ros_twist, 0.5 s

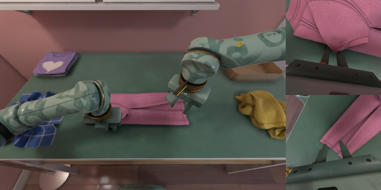R 414 -135 88, 1 0 -100, 57 82 1, 39. L 365 127 12, 0 0 -100, 1 -100 0, 21. Base. Head 0 52. Camera 180 0 456, 62 0 -78, 0 -100 0

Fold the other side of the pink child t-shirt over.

right_twist: {linear: {x: 0.000, y: 0.000, z: 0.000}, angular: {x: 0.00, y: 0.00, z: 0.00}}
right_gripper: {position: 0.039}
left_twist: {linear: {x: 0.001, y: 0.000, z: 0.000}, angular: {x: 0.00, y: -0.01, z: 0.00}}
left_gripper: {position: 0.006}
cmd_vel: {linear: {x: 0.000, y: 0.000}, angular: {z: 0.000}}
head: {pan: 0.00, tilt: 0.00}
